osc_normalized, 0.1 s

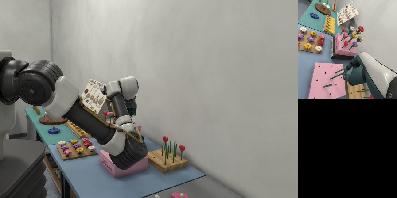R 479 -376 215, 0 0 -100, 100 5 0, 0, tips 16 37 124, 17 55 125, 6 44 69, -10 41 60, -21 40 55. Base. Camera -632 -452 587, 98 -3 -22, -2 -100 5

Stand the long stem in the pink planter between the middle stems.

[-0.006, -0.002, -0.021, 0.000, 0.000, 0.000, 1.00, 0.000, 0.000, 0.000, 0.000, 0.000, 0.000, 0.000, 0.000, 0.000, 0.000, 0.000, 0.000, 0.000, 0.000, 0.000, 0.000, 0.000, 0.000]
